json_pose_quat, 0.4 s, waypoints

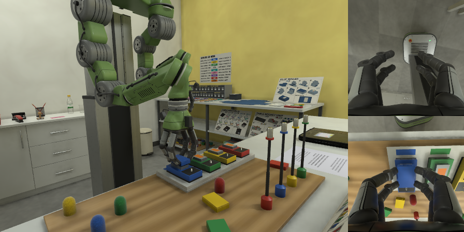R 455 -178 827, 0 0 -100, 20 98 0, 32, tips 18 -23 146, 18 25 146, -18 25 146, -18 -23 146. L 221 180 916, 0 0 -100, -4 -100 0, 49, tips 18 33 147, 18 -32 147, -18 -32 147, -18 32 147. Base. Camera 813 -655 1057, -61 78 -17, 79 61 -3
{"right": {"position": [0.455, -0.178, 0.827], "rotation": [0.001, 0.101, 0.995, -0.002], "gripper": 0.032, "thumb": [0.018, -0.023, 0.146], "index": [0.018, 0.025, 0.146], "middle": [-0.018, 0.025, 0.146], "ring": [-0.018, -0.023, 0.146]}, "left": {"position": [0.221, 0.180, 0.916], "rotation": [0.002, -1.000, 0.019, -0.001], "gripper": 0.049, "thumb": [0.018, 0.033, 0.147], "index": [0.018, -0.032, 0.147], "middle": [-0.018, -0.032, 0.147], "ring": [-0.018, 0.032, 0.147]}, "base": [0.000, 0.000, 0.000]}

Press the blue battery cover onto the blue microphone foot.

{"right": {"position": [0.455, -0.178, 0.818], "rotation": [0.000, 0.103, 0.995, -0.002], "gripper": 0.017, "thumb": [0.018, -0.005, 0.139], "index": [0.018, -0.002, 0.136], "middle": [-0.018, 0.000, 0.137], "ring": [-0.018, 0.002, 0.137]}, "left": {"gripper": 0.050}}
